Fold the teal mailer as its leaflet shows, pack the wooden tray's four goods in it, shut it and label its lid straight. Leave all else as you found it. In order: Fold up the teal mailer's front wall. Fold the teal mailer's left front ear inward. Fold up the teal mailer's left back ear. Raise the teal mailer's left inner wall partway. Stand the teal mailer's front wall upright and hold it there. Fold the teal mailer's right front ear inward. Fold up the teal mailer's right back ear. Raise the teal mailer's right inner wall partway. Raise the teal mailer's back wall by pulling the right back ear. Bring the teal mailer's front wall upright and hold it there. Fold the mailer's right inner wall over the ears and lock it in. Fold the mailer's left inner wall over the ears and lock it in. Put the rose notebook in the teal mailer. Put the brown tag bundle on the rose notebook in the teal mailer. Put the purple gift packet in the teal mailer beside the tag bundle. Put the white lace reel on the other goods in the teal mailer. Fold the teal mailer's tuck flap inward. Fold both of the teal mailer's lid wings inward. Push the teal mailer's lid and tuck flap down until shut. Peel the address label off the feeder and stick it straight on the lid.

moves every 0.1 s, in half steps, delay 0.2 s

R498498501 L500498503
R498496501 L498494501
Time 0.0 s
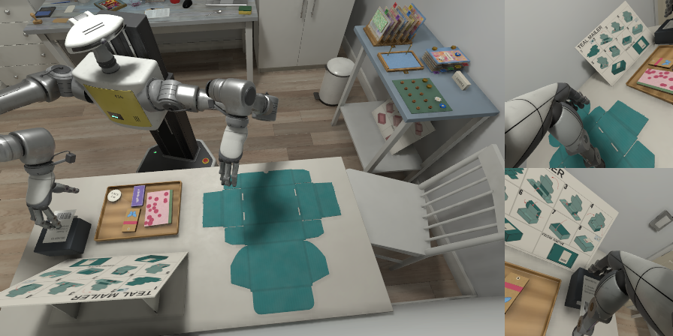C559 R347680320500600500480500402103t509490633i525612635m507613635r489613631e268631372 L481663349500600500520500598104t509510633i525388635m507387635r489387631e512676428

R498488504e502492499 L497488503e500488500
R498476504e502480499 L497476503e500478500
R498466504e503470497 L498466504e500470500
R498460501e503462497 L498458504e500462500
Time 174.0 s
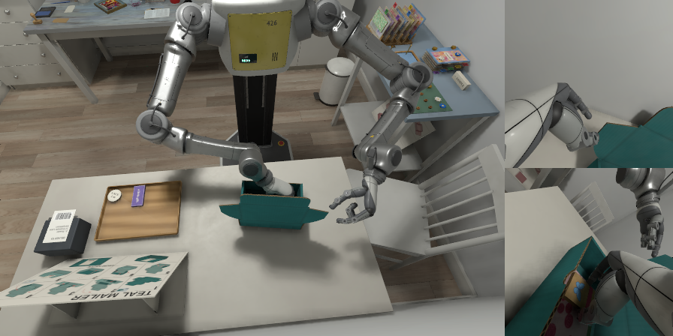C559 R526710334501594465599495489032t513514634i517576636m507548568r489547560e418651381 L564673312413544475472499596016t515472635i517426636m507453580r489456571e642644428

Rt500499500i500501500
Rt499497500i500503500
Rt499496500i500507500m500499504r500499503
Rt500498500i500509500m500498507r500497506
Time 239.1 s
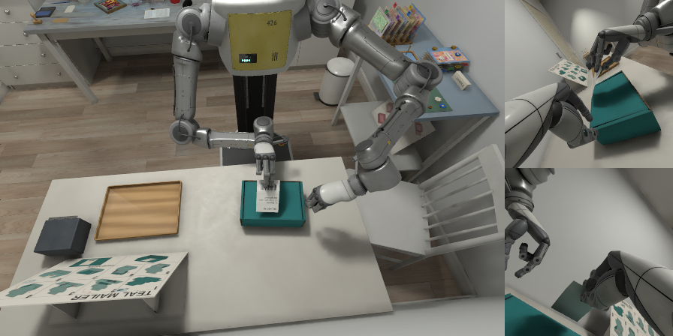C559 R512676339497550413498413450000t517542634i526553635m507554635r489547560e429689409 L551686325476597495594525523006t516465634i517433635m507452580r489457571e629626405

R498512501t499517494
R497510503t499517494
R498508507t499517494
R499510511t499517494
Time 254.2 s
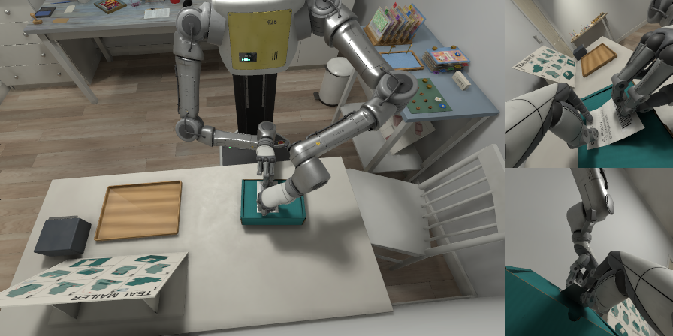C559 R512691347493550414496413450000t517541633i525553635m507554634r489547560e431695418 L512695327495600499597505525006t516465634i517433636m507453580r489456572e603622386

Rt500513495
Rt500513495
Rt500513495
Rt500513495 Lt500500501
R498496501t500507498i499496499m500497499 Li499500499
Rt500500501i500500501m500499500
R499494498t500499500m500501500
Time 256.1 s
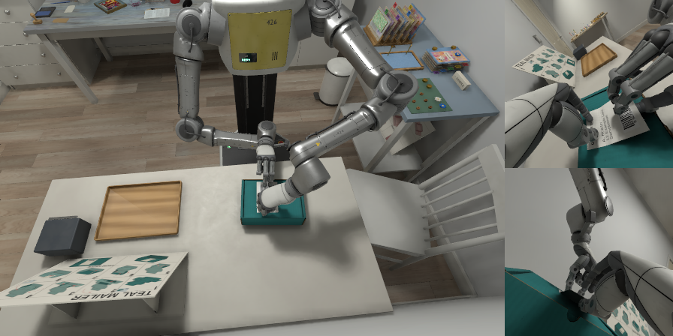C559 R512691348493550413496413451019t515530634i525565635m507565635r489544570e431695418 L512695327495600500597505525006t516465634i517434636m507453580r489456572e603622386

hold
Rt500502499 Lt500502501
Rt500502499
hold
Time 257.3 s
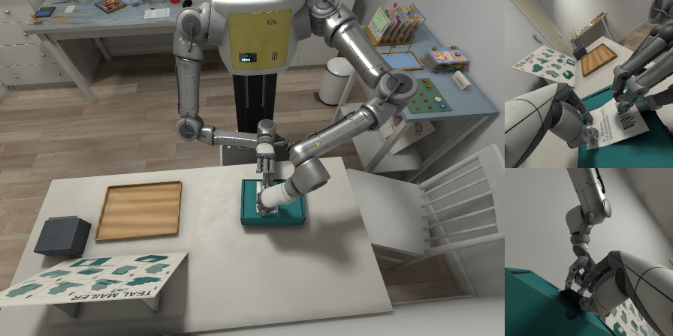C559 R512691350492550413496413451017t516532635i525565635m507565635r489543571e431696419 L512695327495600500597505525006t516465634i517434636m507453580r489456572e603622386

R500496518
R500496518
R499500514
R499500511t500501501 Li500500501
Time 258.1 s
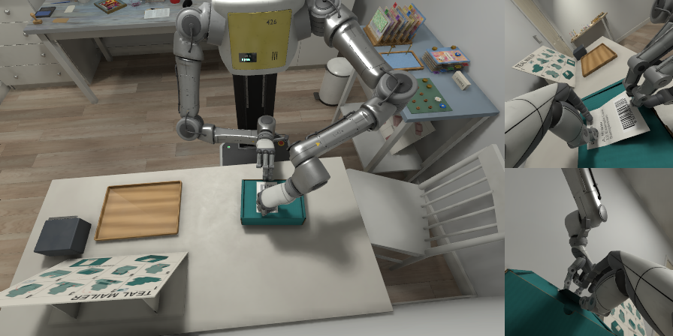C559 R512690354493550413496413451015t516534634i525565635m507565635r489543571e431697421 L512695327495600499597505525006t516465634i517433636m507453580r489456572e603622386

hold
Lt499503501
hold
R499502498 Lt499504501
hold
R499500498
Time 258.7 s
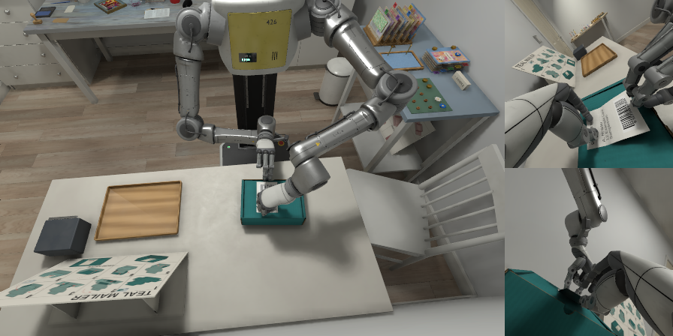C559 R512690354493550413496413451013t516536634i525565635m507565635r489543571e431697421 L512695327495600499597505525006t516465634i517433636m507453580r489456572e603622386

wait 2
R482488528t499496500i500504500m500504500 L500506503
R462478555t499493500i500507500m500507500 L502490509
R438470551t498490500i500510500m500510500e443498522 L501484538
R421466534t498490500i500510500m500511500e425484513 L501482567t500501501
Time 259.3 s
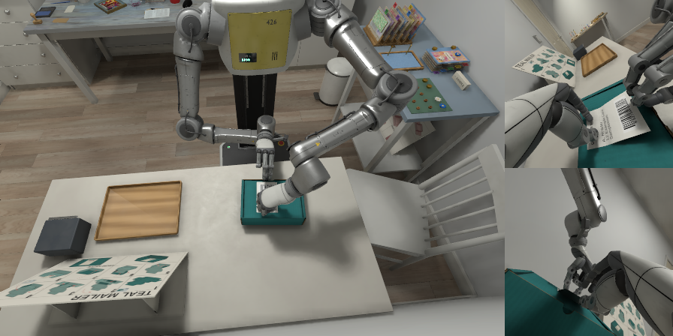C559 R511690356493550414496413450015t516535634i525566635m507566635r489543571e430697422 L512695327495600500597505525006t516465634i517433636m507453580r489456572e603622386

R413466520t498489499i500511500m500511500e415476510 L501498554t501498500
R410470510t498489499i500511500m500511500e414472512 L499516521t501497499
R409472500t498489500i500511500m500511500e412466513 L500528503
R408472495t498489500i500511500m500511500e412460513 L500526500
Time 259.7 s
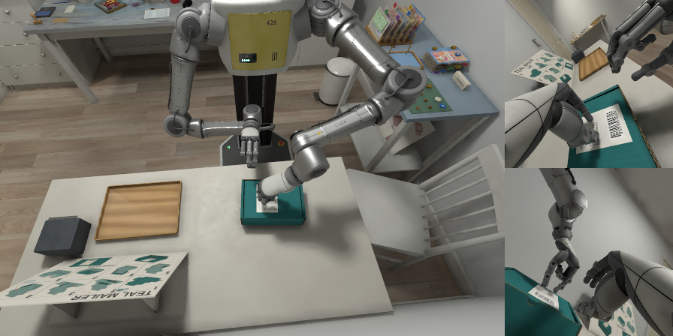C559 R496683364493550414496413450040t514523634i525579635m507579635r489543571e415695426 L512693336494600499597506525009t515468635i517433636m507453580r489456572e609620389

R409472497t498490500i500510500m500510500e411454514 L501520502
R417476496e417454516
R449484495e451470510
R482494497 L500516503
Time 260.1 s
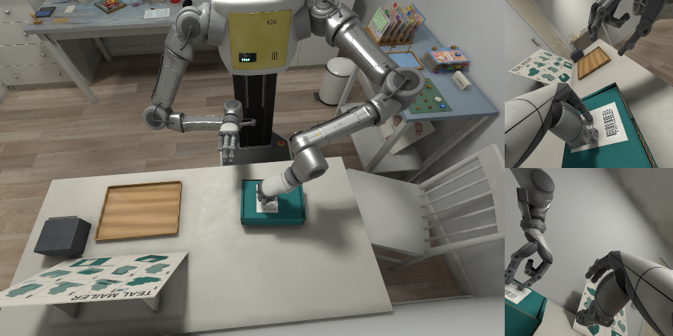C559 R477677364493550414496413450068t512509634i526593635m507593635r489543571e395686429 L513695336495600499597506525006t516465634i517433636m507453580r489456572e609622389

L500502503t500500501
L499488508i499500499
L499482540
L501482567
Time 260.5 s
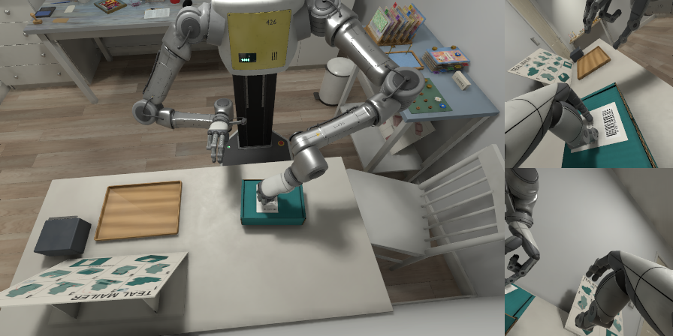C559 R470675363493550414496413450074t511506634i526596635m507596635r489543571e388682431 L513695336495600499597505525006t516465634i517433636m507453580r489456572e609621389

L501498554
L501516523i500499501
L500526503e493514498
L500526500e492510496
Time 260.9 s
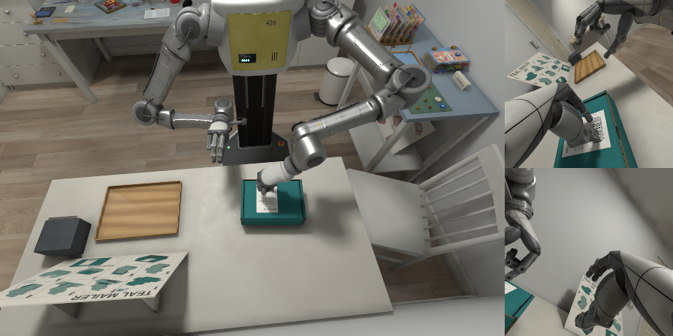C559 R470675364493550413496413451074t511506634i526596635m507596635r489543571e388683431 L512693346494600499597506525006t516466635i517434635m507453580r489456572e614621392

L501520502
hold
hold
L500516500t500501500
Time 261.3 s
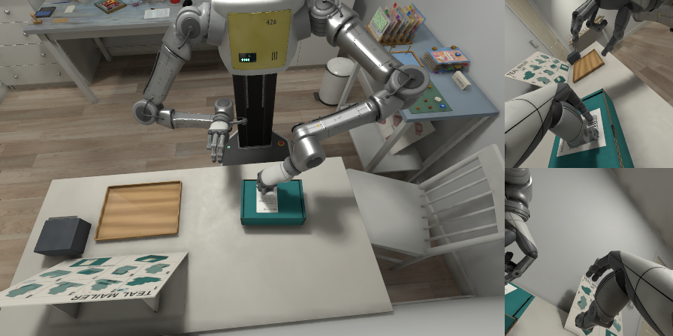C559 R470675364493550413496413451074t511506634i526596635m507596635r489543571e389682431 L512696346494600499597506525006t516465634i517433636m507453580r489456572e613622392

L500498500
L501474502t500502500i500499500
L511442501t499506500i499496500
L527424504t499508500i500492500
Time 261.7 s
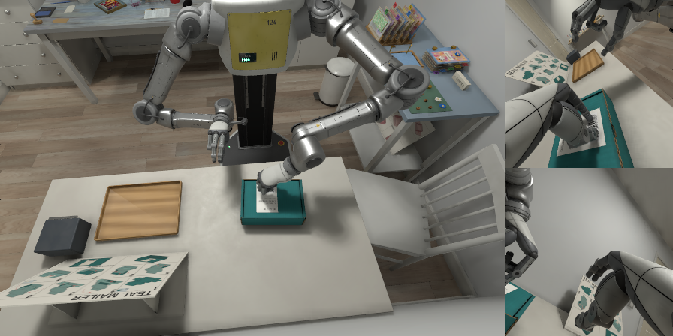C559 R470675363493550414496413450074t511506634i526596635m507596635r489543571e389683431 L513696346495600500597505525006t516465634i517433636m507453580r489456572e613621392

L555438504t498510500i499490500
L578462503t499510500i500489500
L591476500t499511500i500489500
L594482500t498511500i500489500e549476540
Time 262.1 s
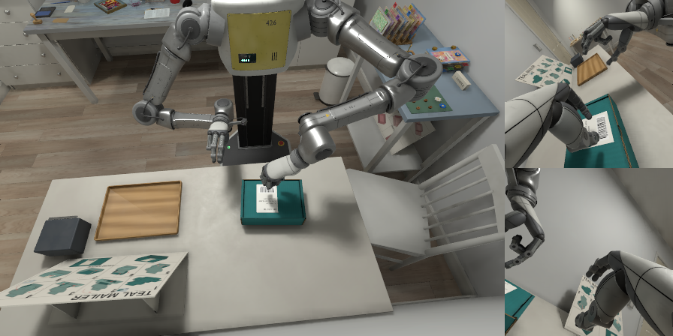C559 R470675363493550414496413450074t511506634i526596635m507596635r489543571e389683431 L518683346494600499597506525018t515473634i516425636m507453580r489456572e619613395

L591482500t499510500i500491500
L589480501
L591482503
L585482502
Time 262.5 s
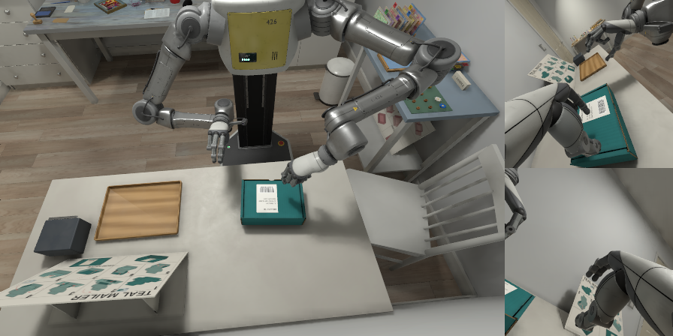C559 R470675363493550414496413450074t511506634i526596635m507596635r489543571e389682431 L538679345494600499597506525038t512486634i516412636m507453580r489456572e631608405

L554490502
hold
hold
hold
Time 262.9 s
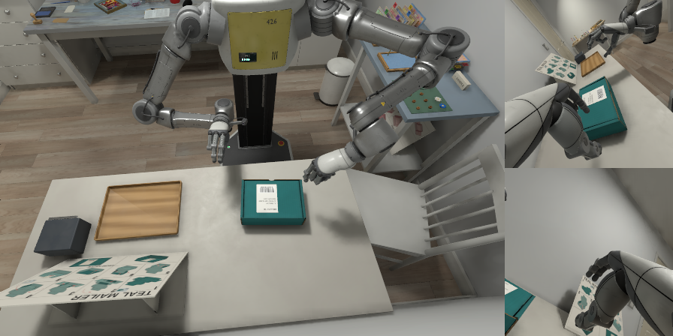C559 R470675363493550414496413450074t511506634i526596635m507596635r489543571e389682431 L555676346494600499597507525042t512489634i516410636m507453580r489456572e639606414

L498498501
hold
R501498504 L501498502
R499498506 L501498502
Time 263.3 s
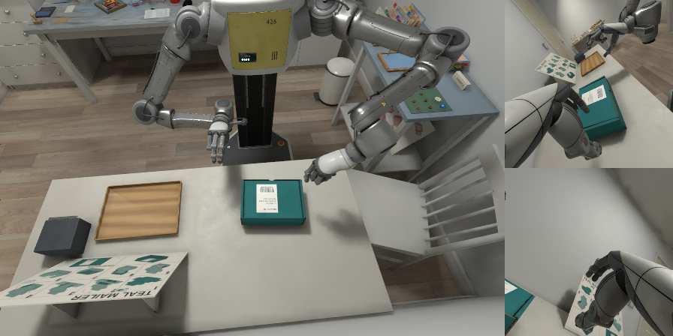C559 R470675363493550414496413450074t511506634i526596635m507596635r489543571e389682431 L555676345494600499597506525042t512489634i516410636m507453580r489456572e639606413

hold
R500498503 L500498503
hold
hold
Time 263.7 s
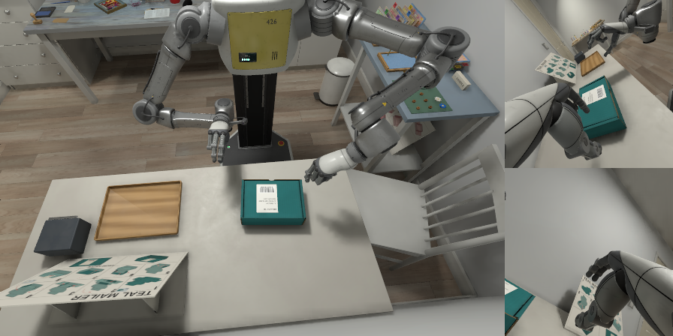C559 R470675364493550414496413450074t511506634i526596635m507596635r489543571e389682432 L555676345494600499597506525042t512489634i516410636m507453580r489456572e639606414

hold
hold
hold
hold
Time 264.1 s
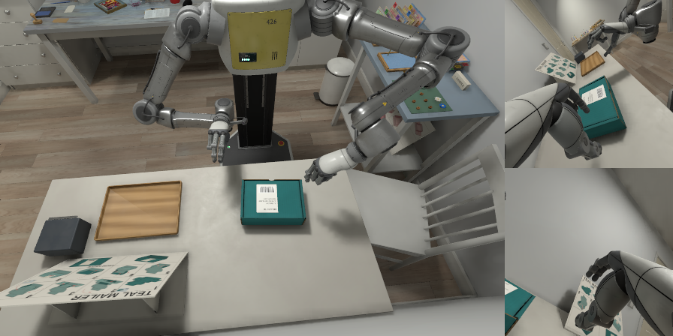C559 R470675364493550414496413450074t511506634i526596635m507596635r489543571e389682431 L555676345494600499597506525042t512489634i516410636m507453580r489456572e639606414

hold
hold
hold
hold
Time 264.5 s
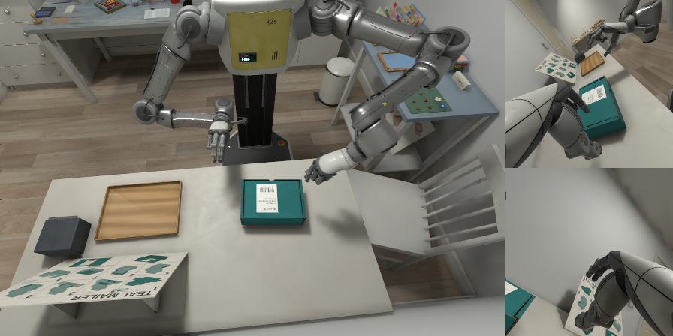C559 R470675364493550414496413450074t511506634i526596635m507596635r489543571e389682431 L555676345494600499597506525042t512489634i516410636m507453580r489456572e639606414

done
